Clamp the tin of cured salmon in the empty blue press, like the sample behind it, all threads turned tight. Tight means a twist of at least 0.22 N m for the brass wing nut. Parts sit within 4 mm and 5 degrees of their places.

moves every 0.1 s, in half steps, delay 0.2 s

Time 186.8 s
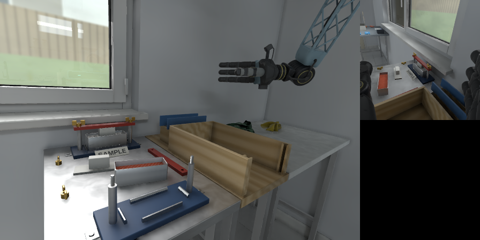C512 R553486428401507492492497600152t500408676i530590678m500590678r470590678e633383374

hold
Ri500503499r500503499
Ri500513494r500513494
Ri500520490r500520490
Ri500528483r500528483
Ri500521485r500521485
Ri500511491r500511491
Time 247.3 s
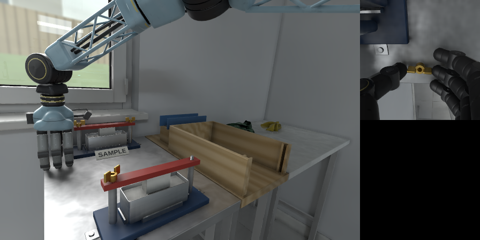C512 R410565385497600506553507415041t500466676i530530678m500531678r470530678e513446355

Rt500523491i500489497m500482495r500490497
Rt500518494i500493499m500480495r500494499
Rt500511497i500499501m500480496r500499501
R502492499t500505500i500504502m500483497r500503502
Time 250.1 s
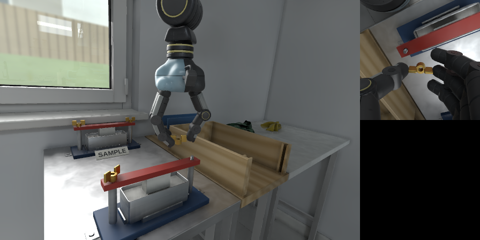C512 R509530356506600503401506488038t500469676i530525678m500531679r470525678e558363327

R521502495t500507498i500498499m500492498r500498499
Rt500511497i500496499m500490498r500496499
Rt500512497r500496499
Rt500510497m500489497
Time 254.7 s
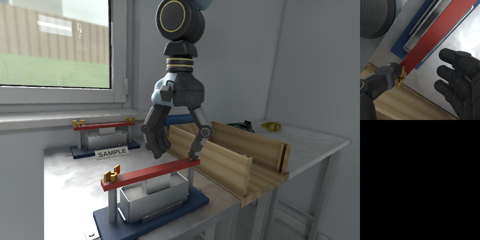C512 R505537353504600501405503531059t500457676i530538678m500539679r470538678e550367324

R503500549500500500500
R524500544t500503499
R543500526
R551500506
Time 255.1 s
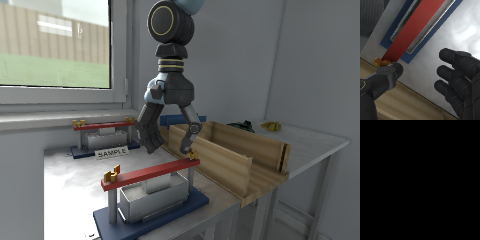C512 R501538360504600501405504531055t500461676i530539678m500539679r470538678e548369327

R546500482t500498500
R533502464t500496501
R512502452t500495501
R491500450t500494501
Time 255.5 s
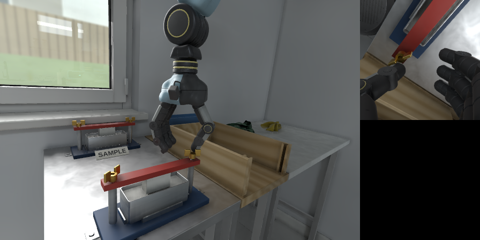C512 R510538361504600501405503531052t500464675i530539678m500539679r470538678e552367329

R469500463
R456502480
R455502505
R460500526t500502500
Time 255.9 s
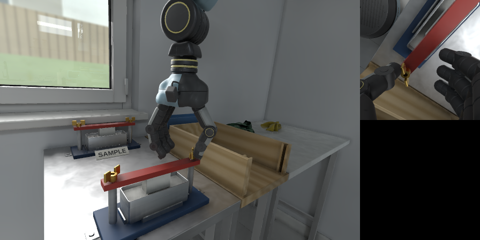C512 R507538353504600501405503531059t500457676i530539678m500539679r470538678e551366324

R479500542t500503500
R499500550t500504500
R524500547t500504500
R542500531
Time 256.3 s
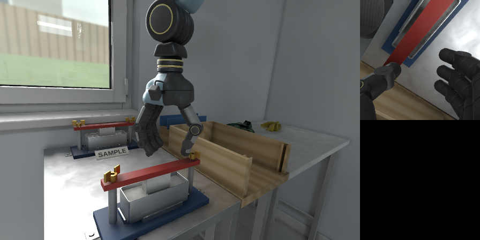C512 R500538358504600501405504531059t500457676i530539678m500539679r470538678e548369326

R551500506
R548500485
R533502464
R517502451t500496501
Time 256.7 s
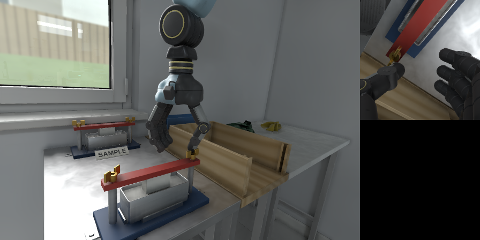C512 R508538362504600501405503531053t500463676i530539678m500539679r470538678e551369329

R491500450
R471500459t500496500
R457502481
R452502502
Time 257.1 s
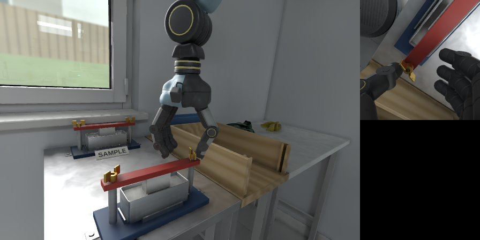C512 R509538354504600501405503531057t500458677i530539678m500539679r470538678e552366325

R460500526
R477500541t500504499
R500500549t500505499
R520500549
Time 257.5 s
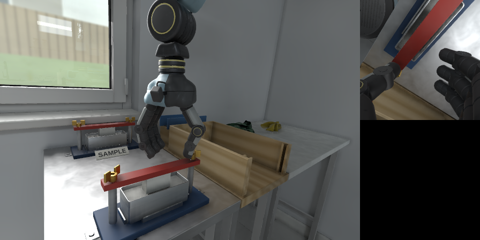C512 R501538355504600501405504531061t500455676i530539678m500539679r470538678e548369325

R539500531t500503500
R549500510
R548500485500498500500
R538502468t500497501
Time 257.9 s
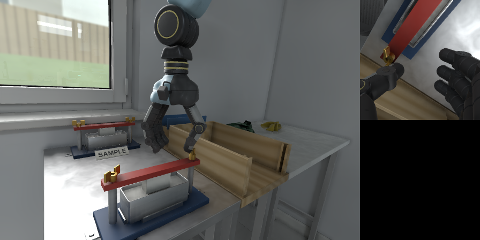C512 R505538363504600501405504531054t500462675i530539678m500539679r470538678e550369329

R518502453t500496501
R496500449t500495501
R473500458t500495501
R458502476
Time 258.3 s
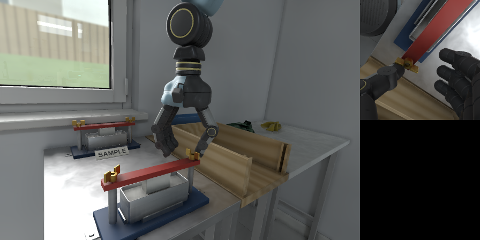C512 R511538357504600501405503530055t500461676i530539678m500539679r470538678e552367327

R454502501
R457500523
R476500539t500503499
R495500548t500505499
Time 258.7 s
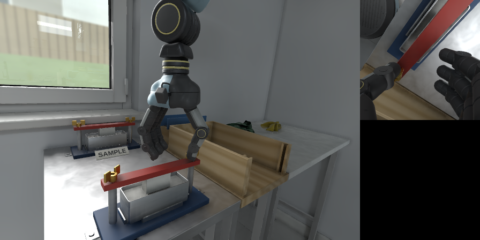C512 R503539353504600501405504530061t500455677i530539678m500539679r470538678e548368324

R520500549t500505499
R538502537
R548500515t500501500
R547500496t500499500
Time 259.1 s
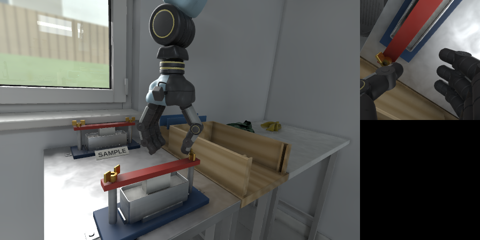C512 R503539362504600501405504531055t500461676i530539678m500539679r470538678e548370328

R538500485
R526502481500504500500t500497500
R518500487500536500500t500496501
R512500496500570500500t500496501
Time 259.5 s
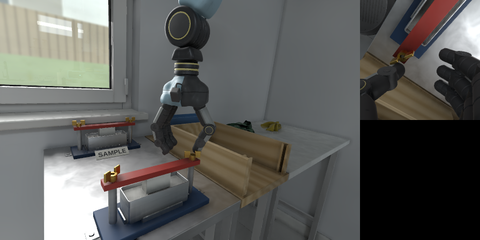C512 R510539361504600501405503531053t500463675i530539678m500539679r470538678e552368330

R511500502500582500500t500495501
R508500501500574500500
R504500499500558500500
R502500496500542500500t500496500
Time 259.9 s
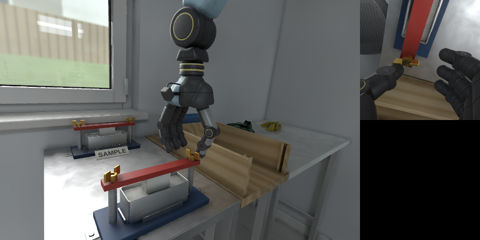C512 R513539361504600499427503568055t500460676i530539678m500539679r470538678e551367326

R498500494500528500500
R495500493500518500500
hold
hold
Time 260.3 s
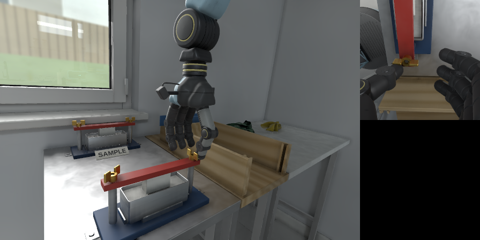C512 R515539361504600498447504585056t500460676i530539678m500539679r470538678e550367325

R498500497t500494501i500502500m500501500r500502501
R502496499t500490501i500505500m500505500r500506501
R502486499t500485500i500508499m500508499r500509500
R499470498t500481500i500510500m500511500r500511500
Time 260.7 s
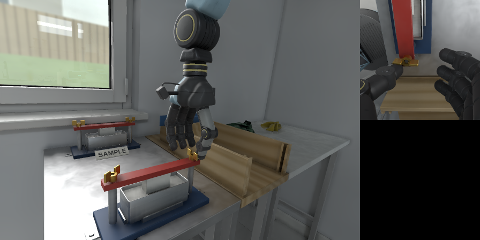C512 R515539361504600498448504586057t500459676i530539678m500539679r470539678e550367324

R497446500502502503500t500480499i500511500m500511500r500511500
R497426502507502507500t500487499i500512500m500512500r500511500
R492412506516500518500t500493500i500512500m500512500r500512500
R487412509522500528500t500495500i500512500m500512500r500512500
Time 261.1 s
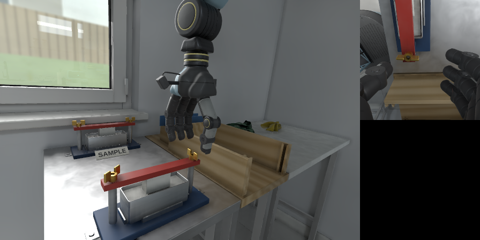C512 R515531361502600499449502586089t500439676i530551678m500551678r470551678e554364321

R485426513527500535500i500509500m500509500r500509500
R485444513527500535500
R486466512521500529500
R490482510514500520500t500499500
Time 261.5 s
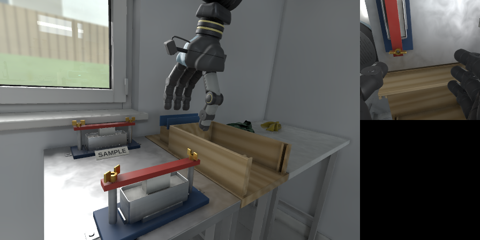C512 R512515364483597515451478585108t500434676i530564678m500564679r470564679e569353310

R493494507507500510500
hold
R499500498
hold
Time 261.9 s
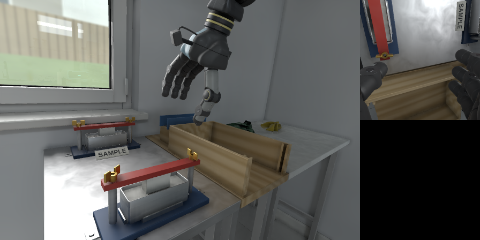C512 R510511366471593524455465582109t500433676i530565678m500565678r470565679e577350308

hold
hold
hold
hold
